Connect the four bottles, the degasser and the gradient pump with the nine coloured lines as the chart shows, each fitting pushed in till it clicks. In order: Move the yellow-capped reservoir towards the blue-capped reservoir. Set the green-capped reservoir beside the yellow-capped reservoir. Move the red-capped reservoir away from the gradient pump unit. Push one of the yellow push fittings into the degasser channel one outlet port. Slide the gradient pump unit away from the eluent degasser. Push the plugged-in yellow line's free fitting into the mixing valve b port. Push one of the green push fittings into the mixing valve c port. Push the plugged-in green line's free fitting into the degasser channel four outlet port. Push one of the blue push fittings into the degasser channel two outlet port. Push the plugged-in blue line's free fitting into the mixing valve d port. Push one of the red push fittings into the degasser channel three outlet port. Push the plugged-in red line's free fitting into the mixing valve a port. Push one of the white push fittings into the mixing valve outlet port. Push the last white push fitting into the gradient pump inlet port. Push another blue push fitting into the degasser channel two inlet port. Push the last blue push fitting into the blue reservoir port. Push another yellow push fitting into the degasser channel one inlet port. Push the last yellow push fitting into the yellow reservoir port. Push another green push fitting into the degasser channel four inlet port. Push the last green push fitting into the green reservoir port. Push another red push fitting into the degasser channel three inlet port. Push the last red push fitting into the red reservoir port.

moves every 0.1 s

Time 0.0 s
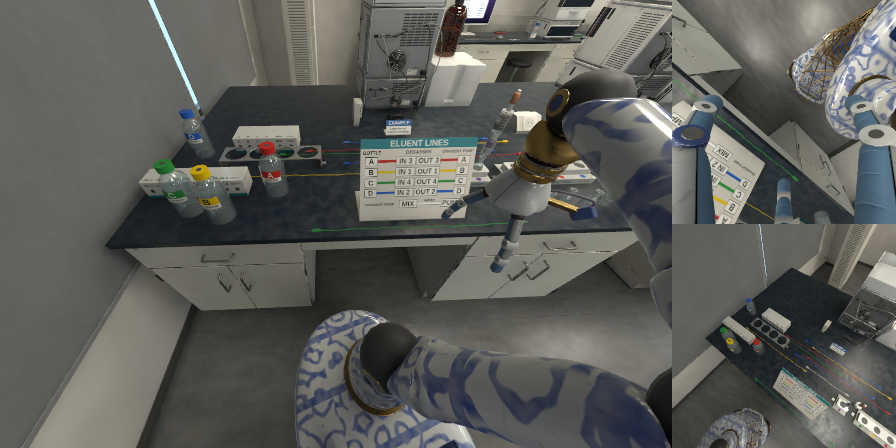C549 R575591324500600500406499466142t500418647i571541647m429541647e560544246

hold
R500498500
R500493500e500493500
R500486500e500485500
R500480500e500479500
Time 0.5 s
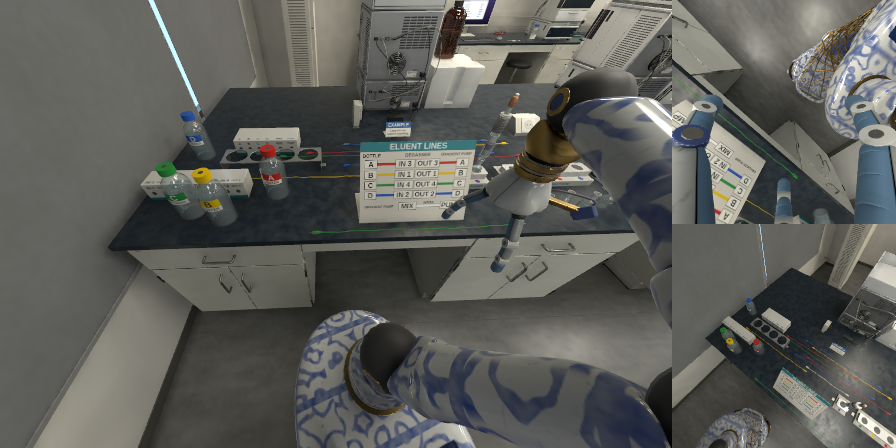C549 R575590324500600500406499466142t500418647i571541647m429541647e560545246

R500475500e500478501
R500473500e499478501
R500476500e499479501
R500480500e500480500
R500481500e501480500
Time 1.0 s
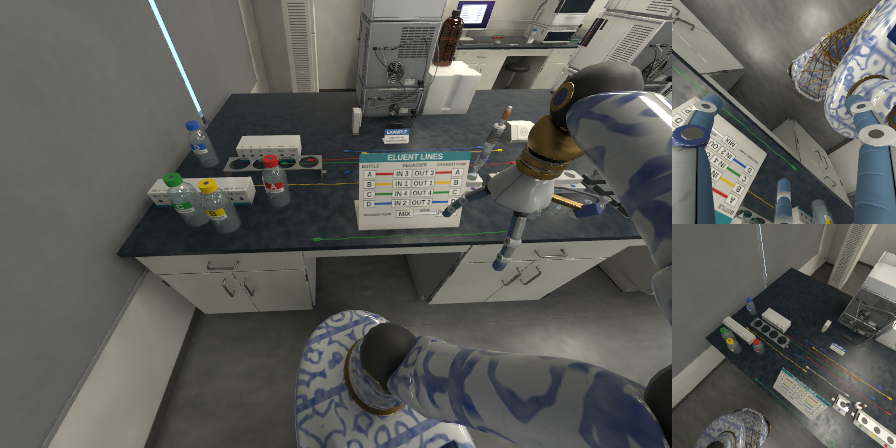C549 R575589324500600500406499466142t500418647i571541647m429541647e560545246

R500480500e500479500
R500478500e500479500
R500478500e500479500
R500479500e500479500
R500480500e500479500
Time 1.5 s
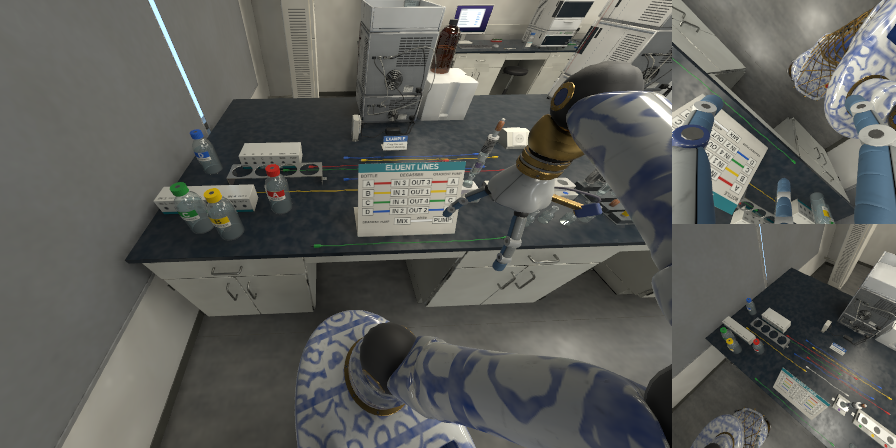C549 R575589324500600500406499466142t500418647i571541647m429541647e560545246

R500479500e500479500
R500482500e501479500
R500488501e501482499
R500494500e501490499
R500498500
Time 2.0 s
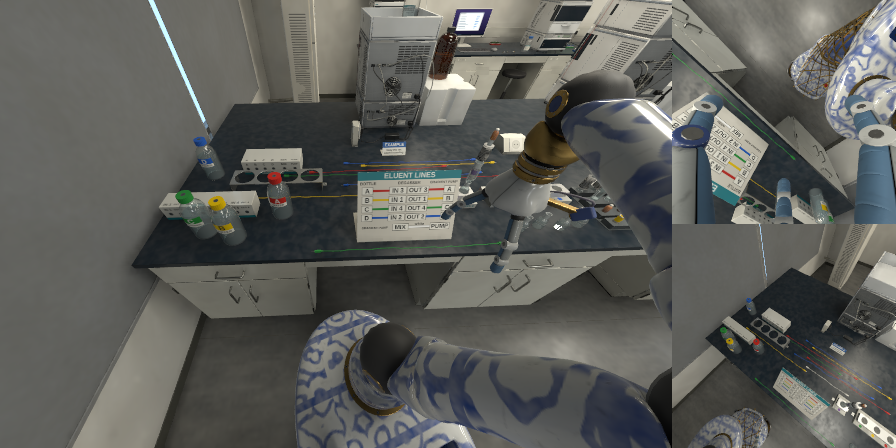C549 R575591324499600499406499466142t500418647i571541647m429541647e560544245

hold
hold
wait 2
B504505498
B511515494
B519526489
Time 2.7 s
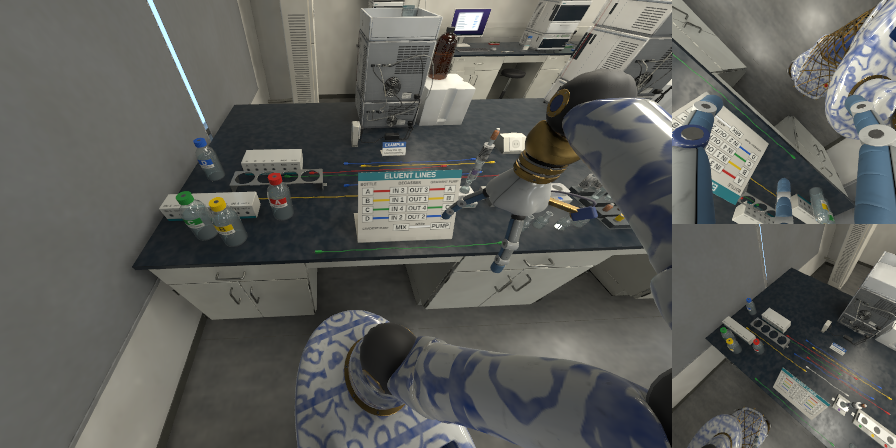C549 R575591324499600500406499466142t500418647i571541647m429541647e559544246

B525535486
B531542483
B536547480
R498500501 B539551479
B539552478
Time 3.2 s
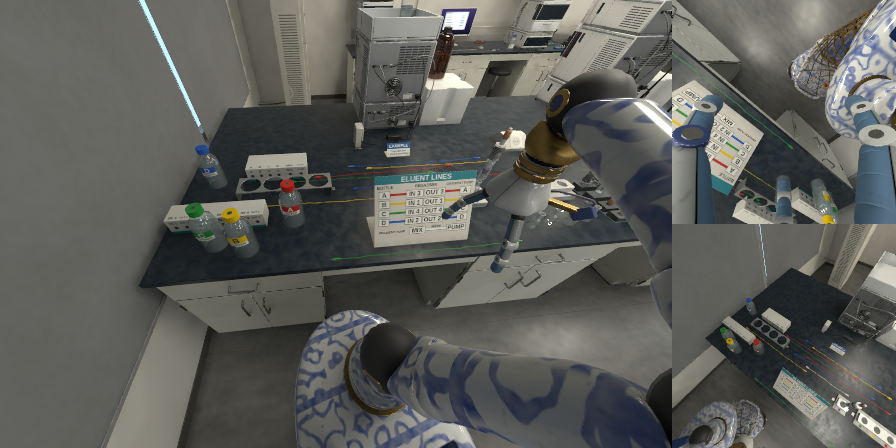C549 R575591324499600500406499466142t500418647i571541647m429541647e560544245

B538551479
B534546481
B530541483
B524533486
B517523491
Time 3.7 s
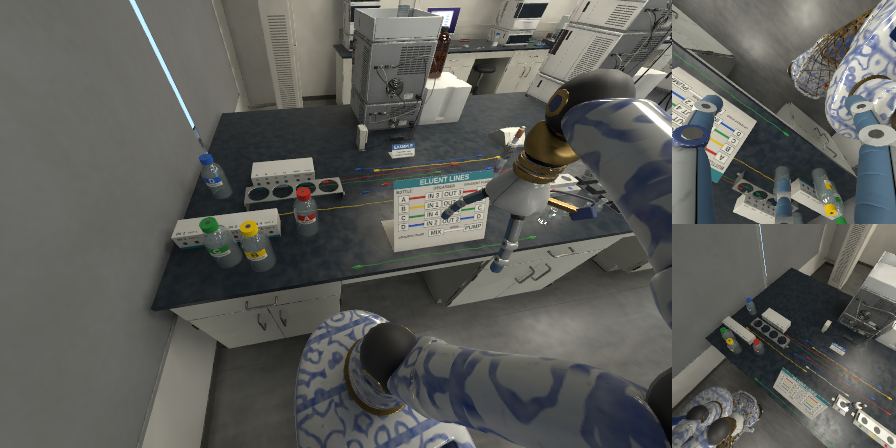C549 R575591324500600500406500466142t500418647i571541647m429541647e561544245

B509512495
B505507497
B507512495
B512523491
B518534486
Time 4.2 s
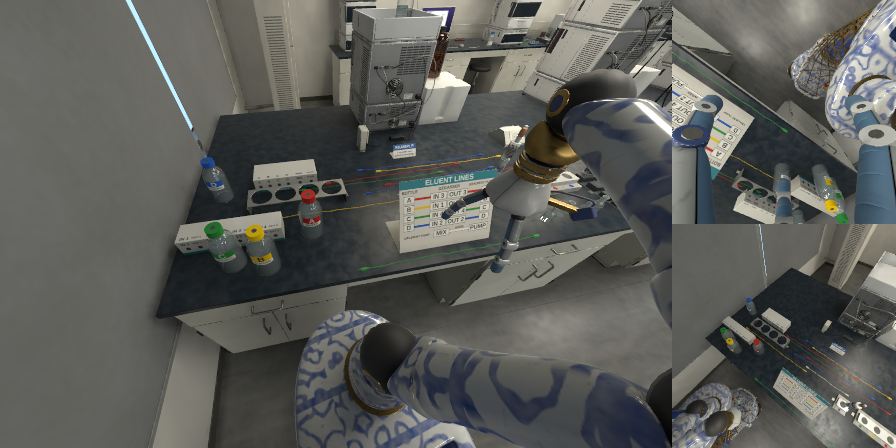C549 R575591324499600500406499466142t500418647i571541647m429541647e560544245

B523543482
B527549479
B529554476
B531556475
B530555476
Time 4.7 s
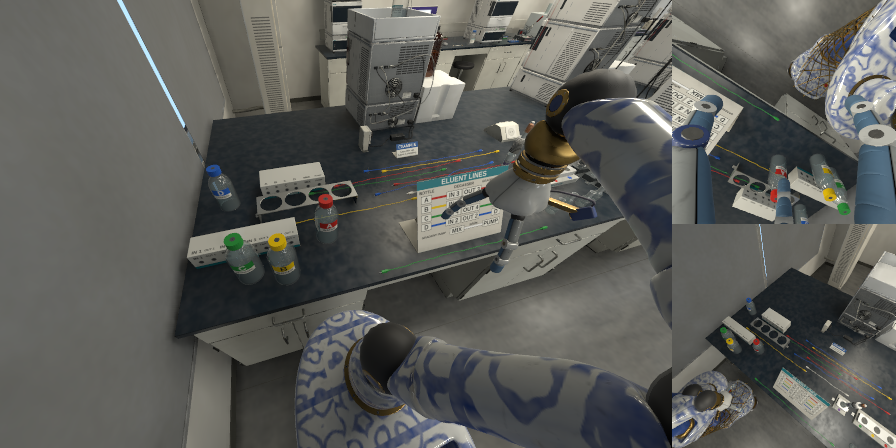C549 R575591324500600500406499466142t500418647i571541647m429541647e560544246

B529552478
B525547480
B521539484
B515529488
B509517493
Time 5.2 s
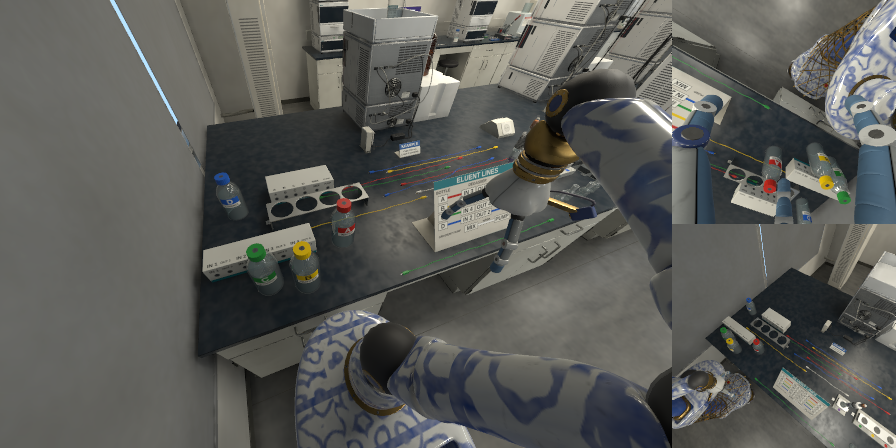C549 R575591324500600500406500466142t500418647i571541647m429541647e561544245

hold
hold
hold
hold
hold
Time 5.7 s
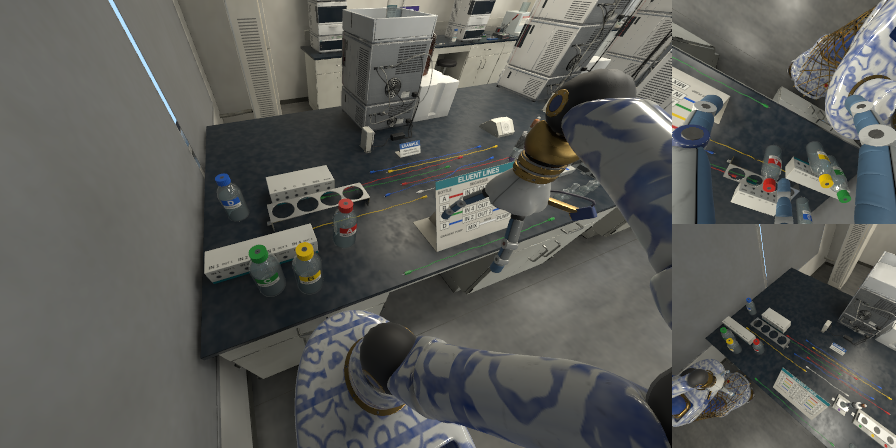C549 R575591324500600500406499466142t500418647i571541647m429541647e560544246

hold
hold
hold
hold
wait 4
R491504504t500502500i499499500m501499500
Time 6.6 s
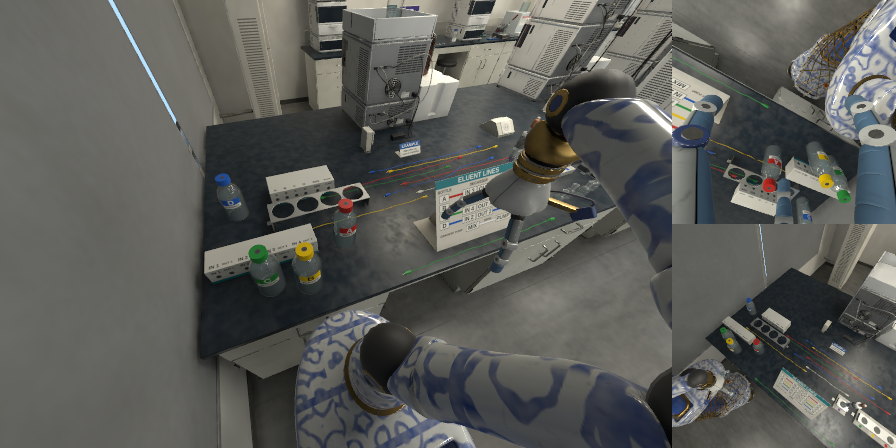C549 R574591324499600500406499466142t500418647i571541647m429541647e560544246

R481508508501501500500t500507500i494497500m506497500
R470512513503502501500t500512500i490494500m510494500
R461515517505503502500t500511500i490495500m510495500
R453519520506504503500t500509500i491495500m509495500
R448521522507505503500t500506500i491495500m509495500
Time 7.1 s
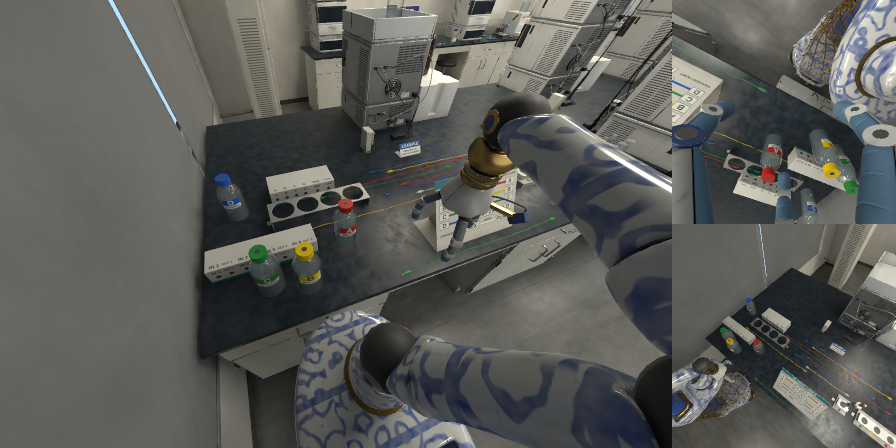C549 R555599333498600506404500471119t500433647i558534647m442534647e557542247

R446522523507505503500t500505500i491494500m509494500
R446522523507505504500t500505500i491494500m509494500
R446522523507504504500t500506500i491495500m509495500
R446521523507504504500t500507500i491495500m509495500
R446522523507504504500t500508500i496498500m504498500
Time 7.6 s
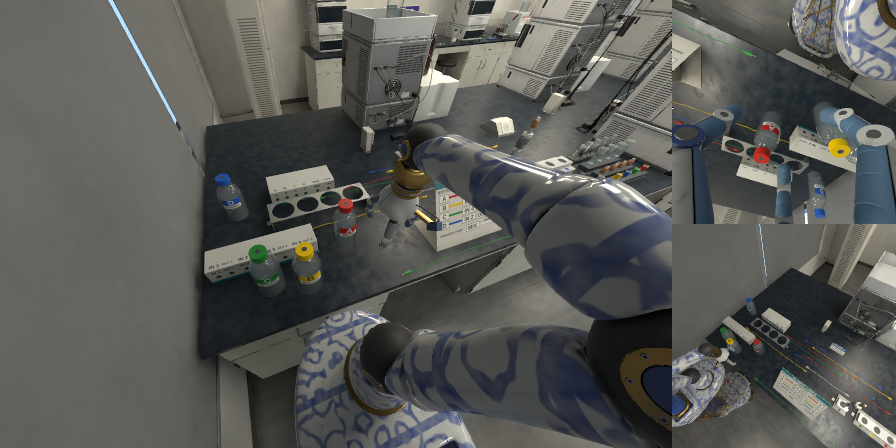C549 R527611345494598518402498479092t500442647i545526647m455526647e550537254

R446522522506504504500t500508500i496498500m504498500
R451520520505503504500t500508500
R457517518504502503500t500504500i489494499m511494499
R467513514t500498500i499499500m501499500
R474510511t500502500
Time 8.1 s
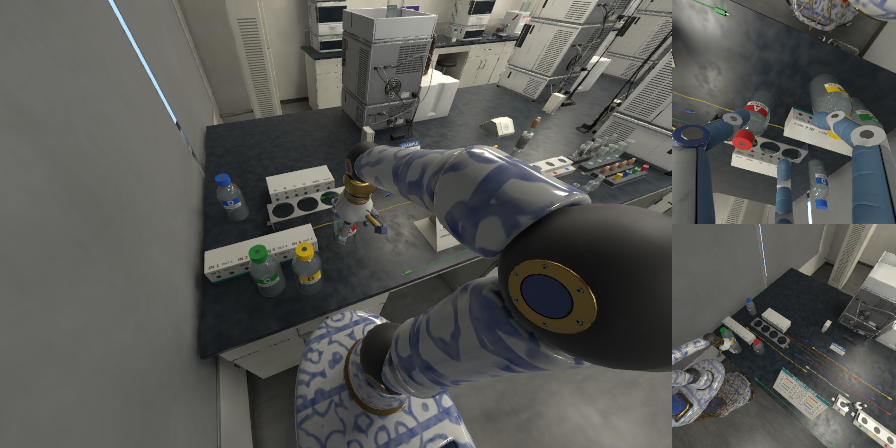C549 R505620354492597523402496483079t500448647i539523647m461523647e538532267

R482507508i504502500m496502500
R488504505
R495501502
hold
hold
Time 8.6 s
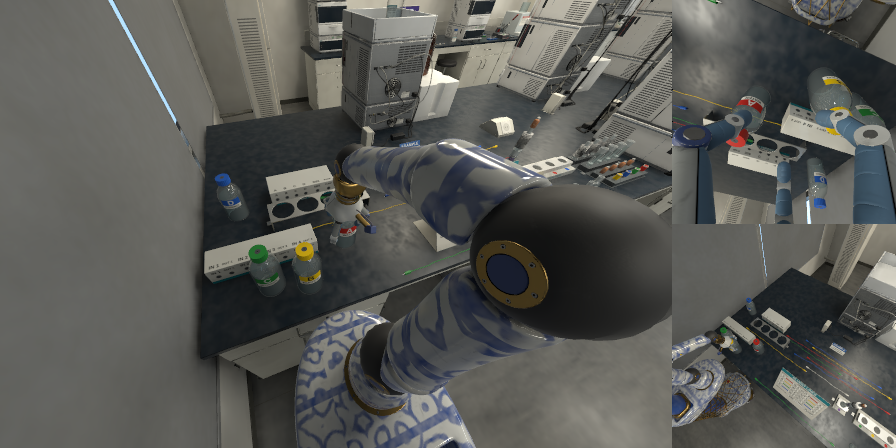C549 R500622356491597524402495483081t500451647i542524647m458524647e534531270

B500503500
B501512500
R499500500 B503524500
B504534500
B504541500
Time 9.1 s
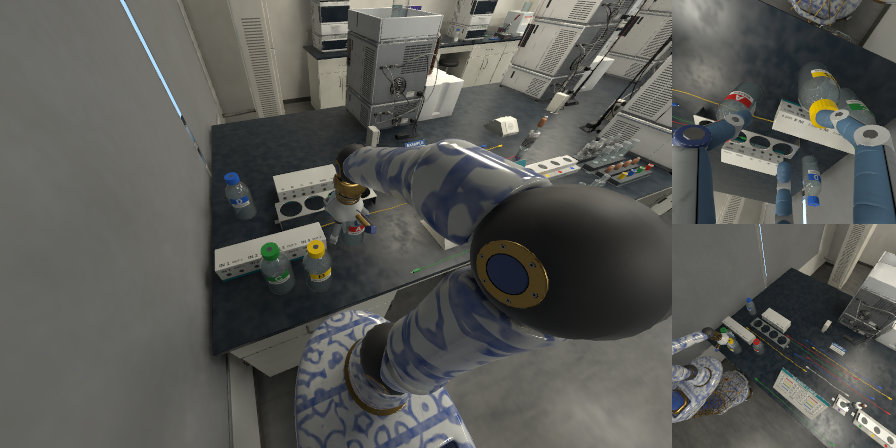C549 R500622356491597524402495483081t500451647i542524647m458524647e536531271

B504544501
B504542501
B503536500
B502526500
B501514500
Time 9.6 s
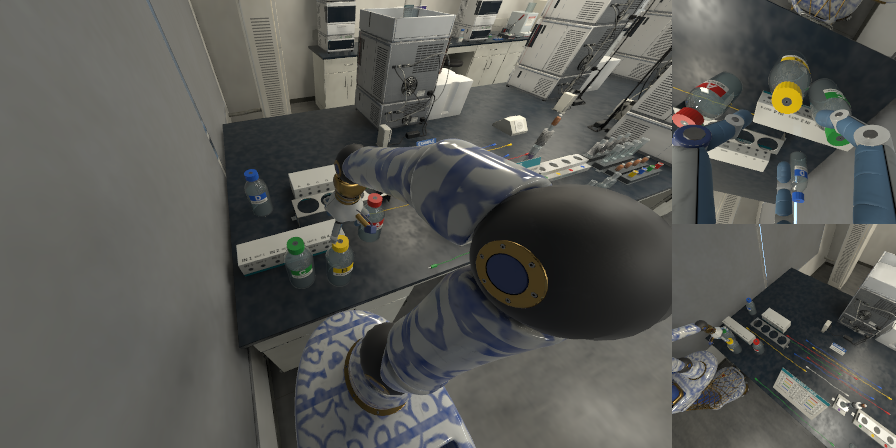C549 R501622356491597524402496483081t500451647i542524647m458524647e535531271

hold
hold
hold
hold
R503504501500501500500
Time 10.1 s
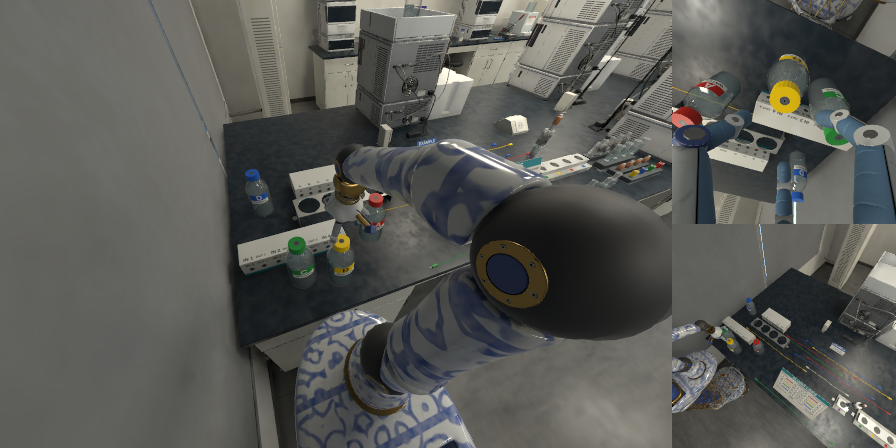C549 R500622356491597524402495483081t500451647i542524647m458524647e534531270

R506509502500502500500
R505513501500502500500
R502515500
R500513500
R500509500
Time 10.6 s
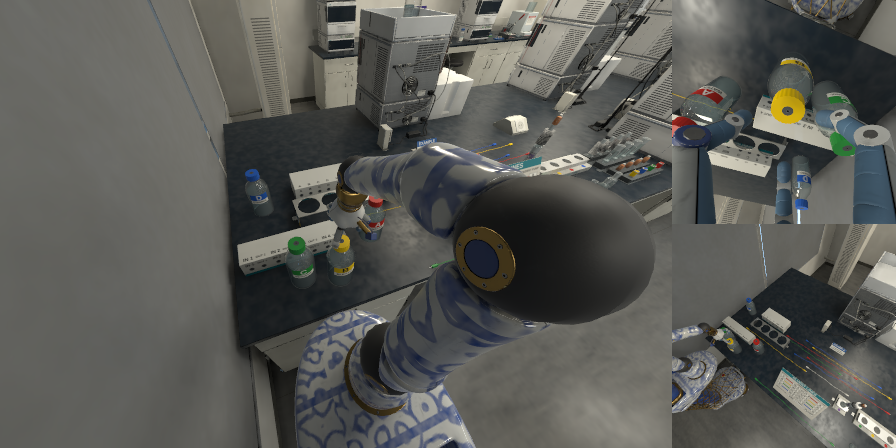C549 R502629356492597524401495485081t500451647i542524647m458524647e531531272

R500504500
hold
hold
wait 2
R498510501
R497520502500500501500
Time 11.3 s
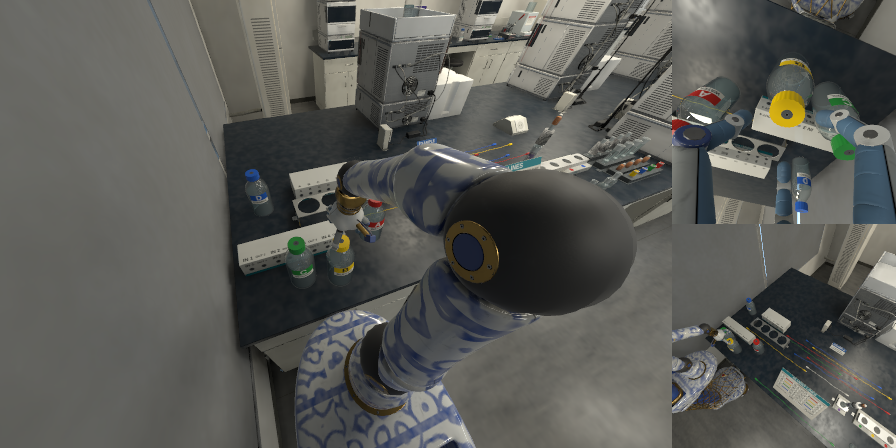C549 R501632357492597524401495485081t500451647i542524647m458524647e529531274

R497525502
R499525501
R500525500
R499524500t500503500i498499500m502499500
R500519500t500504499i495497499m505497499
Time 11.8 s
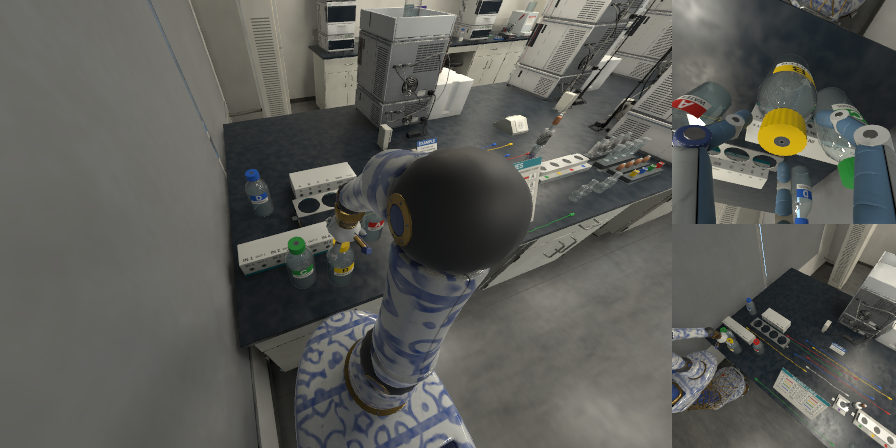C549 R501645357491597524401495485080t500453647i541524647m458524647e520531281

R500513500t500512498i485491497m515491497
R501508499t500504500i497498500m503498500
R500504499t500505501i496498501m504498501
R500501500t500503500i497498500m503498500
Rt500514497i482490495m518490495
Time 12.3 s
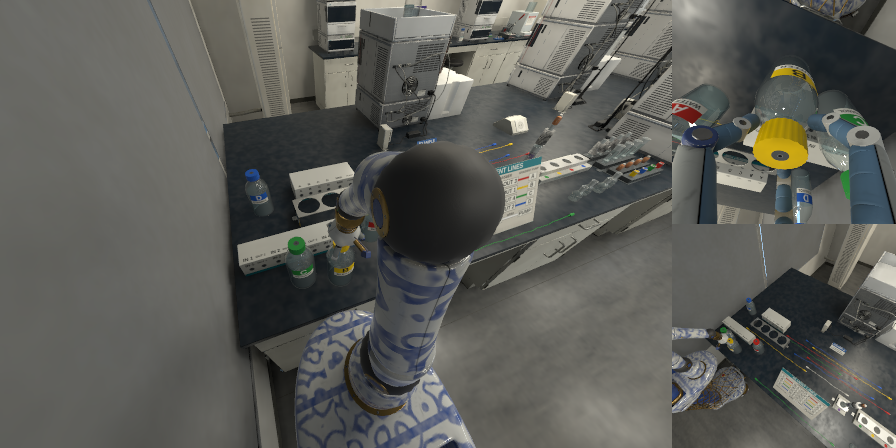C549 R501648357491597525401495485059t500462646i532518646m468518646e517531283

Rt500503500i498499500m502499500
Rt500510498i490494498m510494498
Rt500520493i478487490m523487490
Rt500532486i464479478m537479478
Rt500531486m536479477
Ri465481478
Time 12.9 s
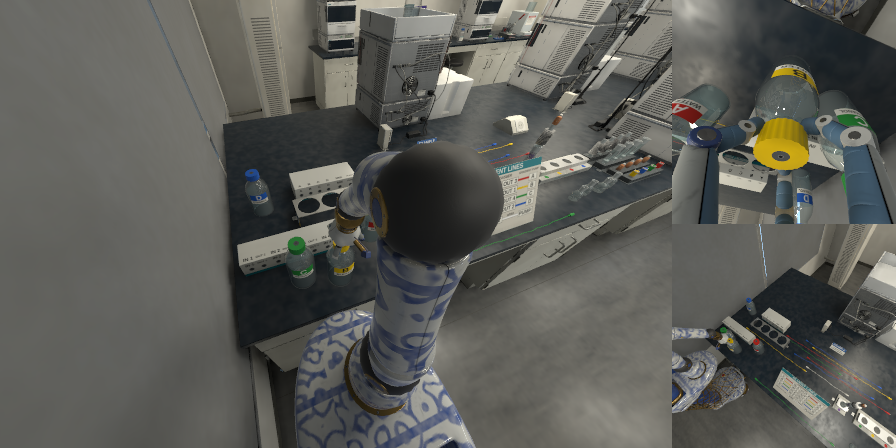C549 R501648357492597525401495485046t500468645i526515645m474517645e517531283

hold
Rm534478478
Rt500529487
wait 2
R500496499
R500494499498499501500
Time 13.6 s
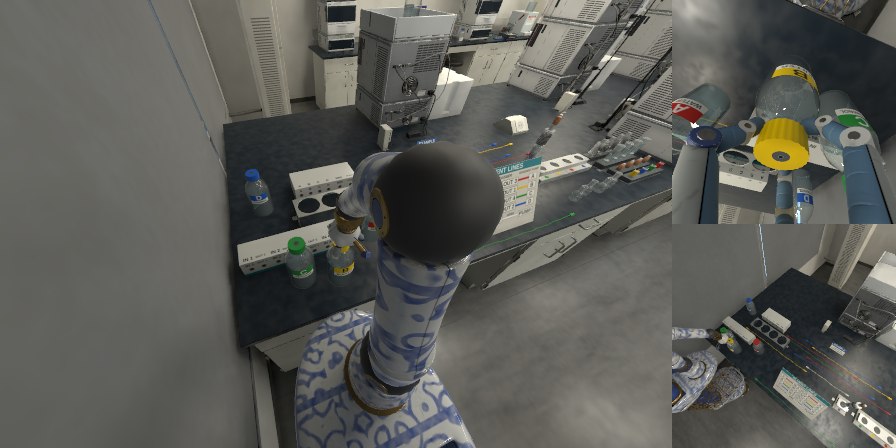C549 R501648357492596525401495485046t500468645i526514645m474517645e517531283

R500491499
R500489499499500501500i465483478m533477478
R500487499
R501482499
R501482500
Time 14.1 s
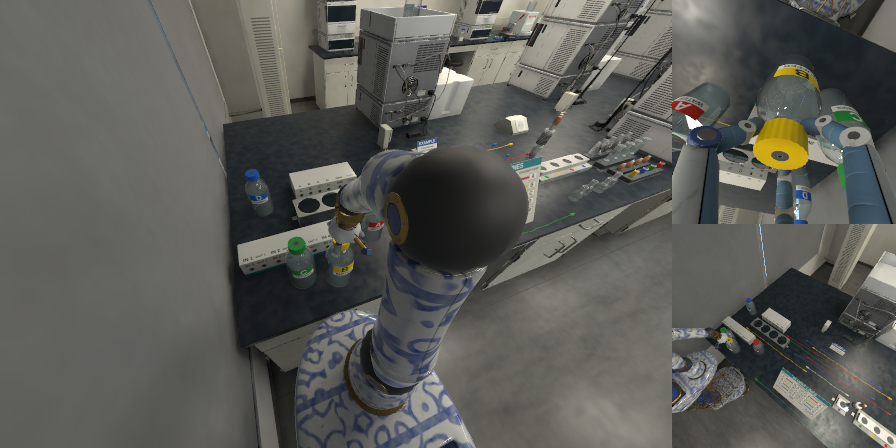C549 R501644356491597524401494485046t500468645i526514645m473516645e521531280

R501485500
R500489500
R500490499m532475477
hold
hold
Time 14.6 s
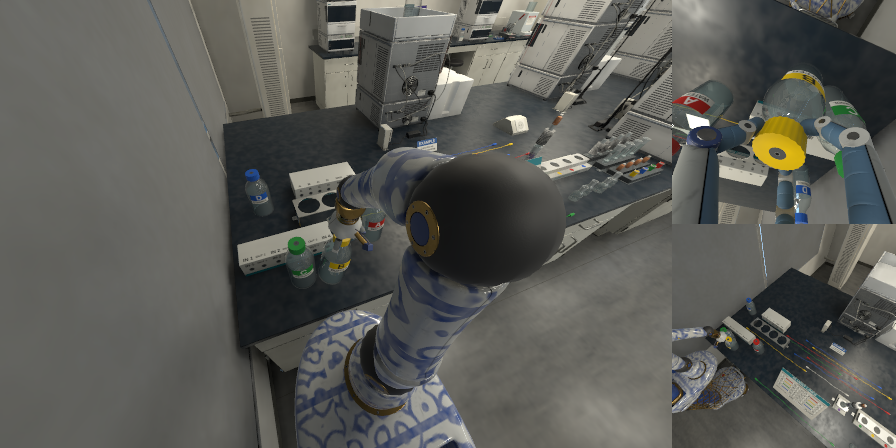C549 R501640357491597524401494485045t500468645i524515645m474517645e523531278

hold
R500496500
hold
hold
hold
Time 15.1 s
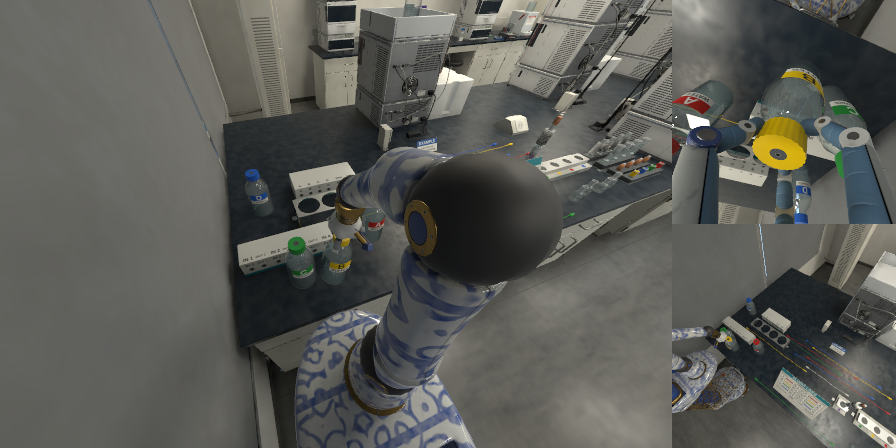C549 R501640357491597524401495485045t500468645i525515645m474517645e523531278

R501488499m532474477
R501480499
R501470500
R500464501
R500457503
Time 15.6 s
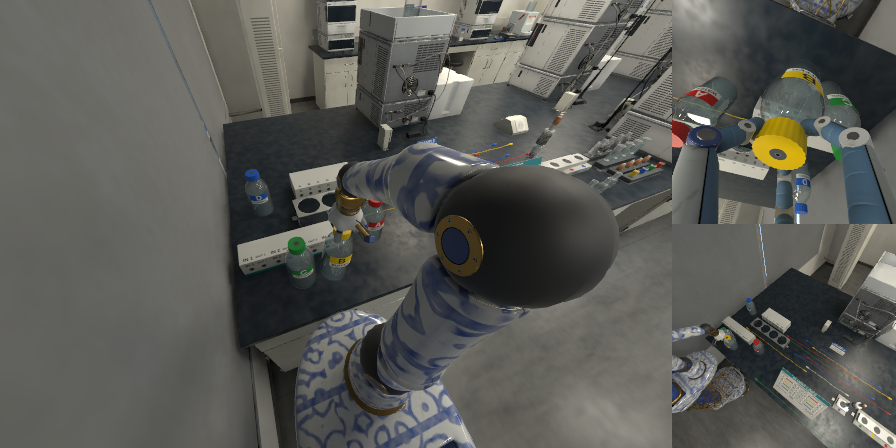C549 R501630357491597523401495485045t500467645i524514645m473516645e529531274

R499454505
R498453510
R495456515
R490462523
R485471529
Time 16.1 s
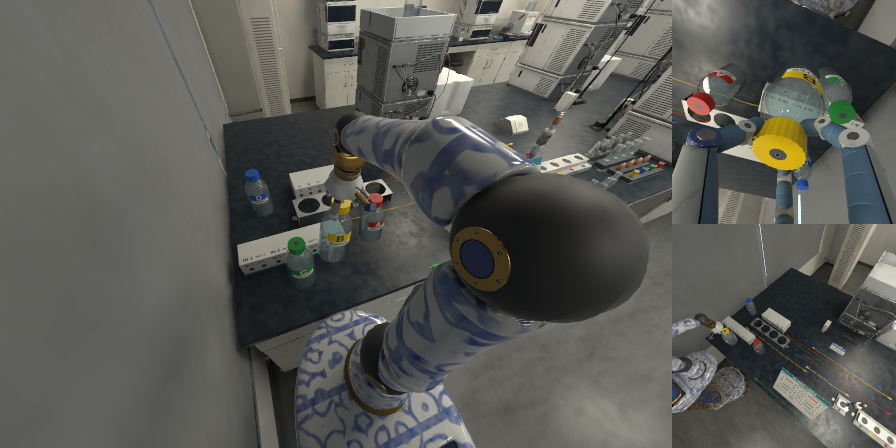C549 R499609364491597523401494485045t500467645i524515645m473516645e529531273

R480480534
R476487534
R474492533501497500500
R473494532501493499500
R472495530501489497500i467483479m532473477
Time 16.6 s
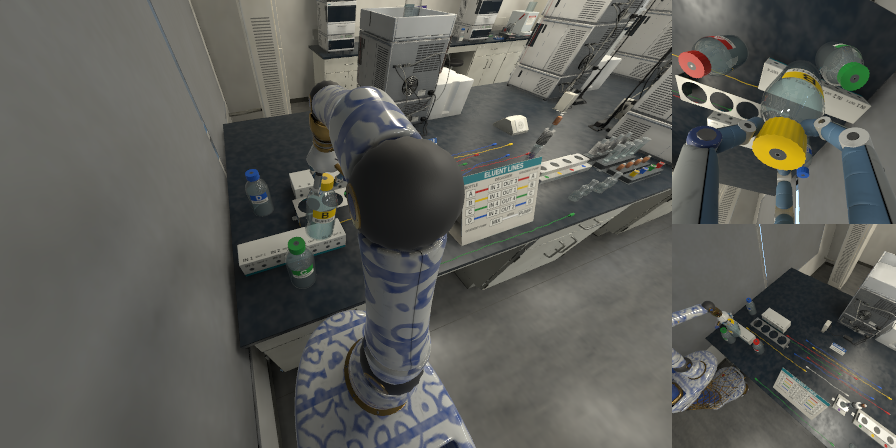C549 R488604380492597523402496482045t500467645i524515645m473516645e510533289

R471495527501485496500e467514528
R471496525501483496500e470515526
R470496524502484495500e475516526
R469498524502485495500
R467499523502486496500
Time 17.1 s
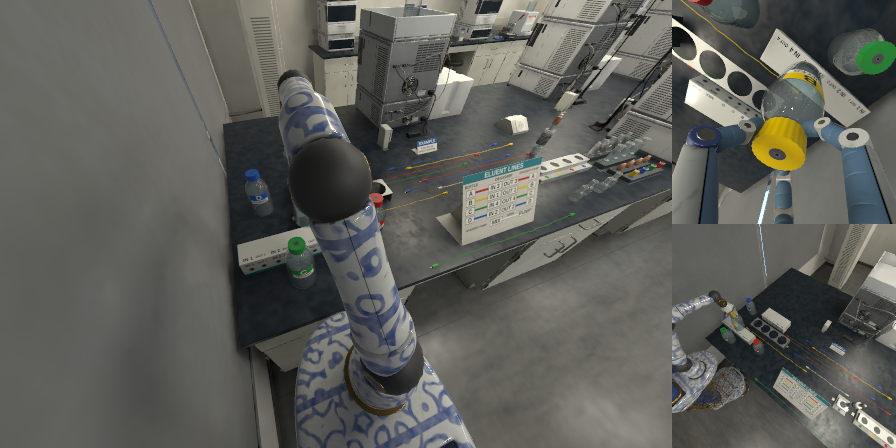C549 R470604396495598522412506454045t500467645i523515645m473515645e495542304

R464501521502491498500
R463503519501496500500i469483479m533474476
R462505516501499501500
R461507514
R461509510
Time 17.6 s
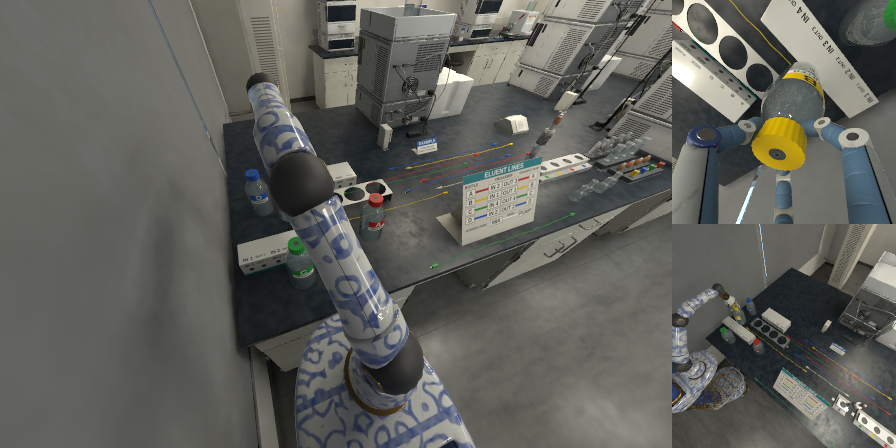C549 R452608405495597522416508446045t500467645i523515645m472515645e484555317

R461512506
R462515502
R463517498i470482480
R464518494
R465519492
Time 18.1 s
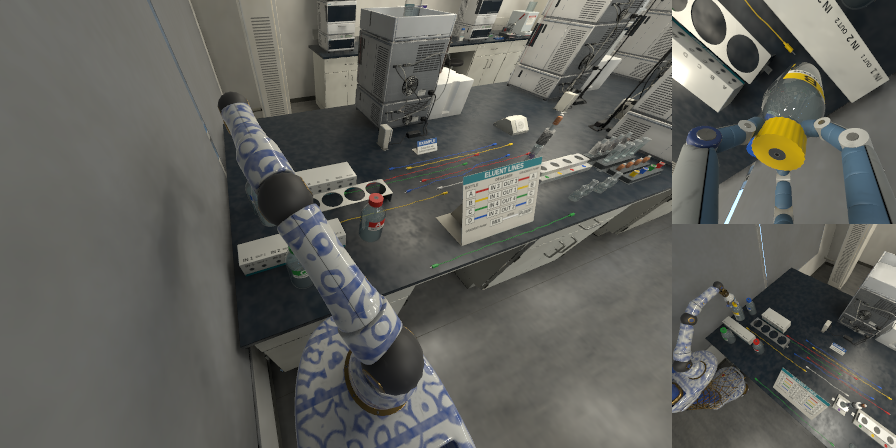C549 R430619407495597523416509446045t500467645i523515645m473515645e475569324

R466521490
R468523488
R469524486
R472524486
R476523487
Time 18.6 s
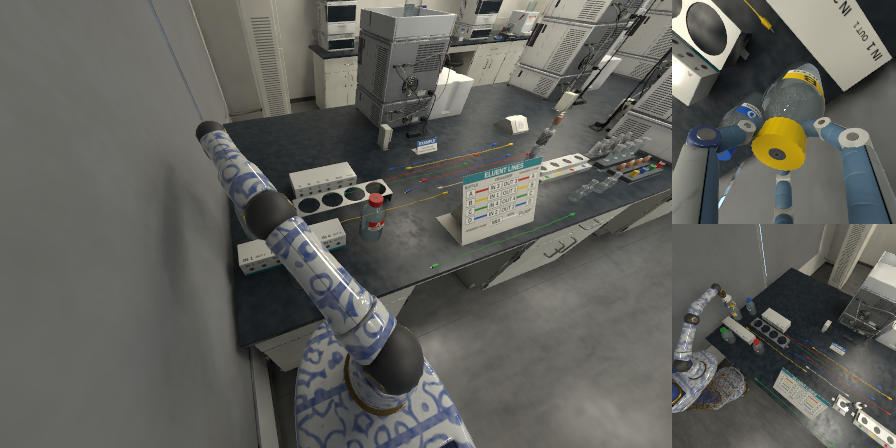C549 R412634401495597523416509446045t500467645i523515645m473515645e466579324

R481520489
R488516491t500530486i471481480m534475476
R493512493
R497507495
R498503497
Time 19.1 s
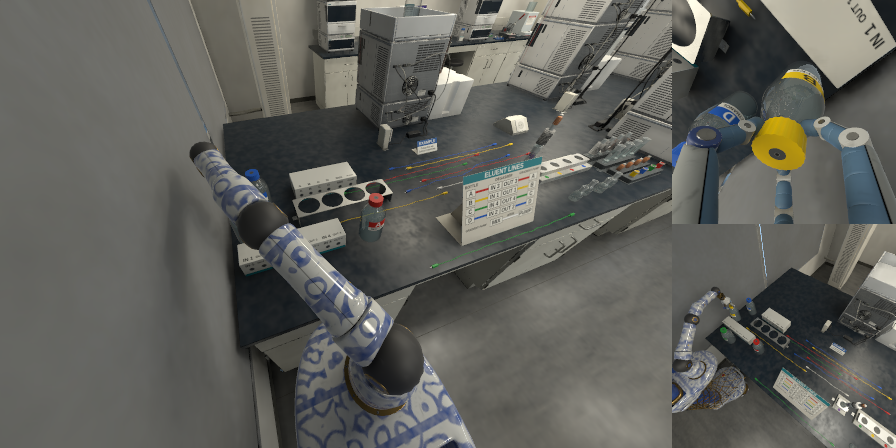C549 R406645398495597523416508446045t500467645i524515645m473515645e462583322

hold
hold
R502494498
hold
hold
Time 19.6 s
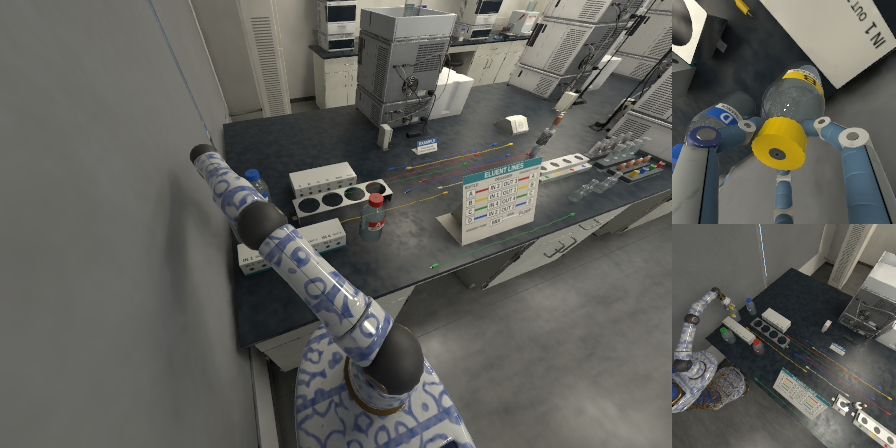C549 R405646398495597523416508446045t500467645i524515645m473515645e462583322

Rt499531486i471482481
hold
hold
R502493498
hold
hold
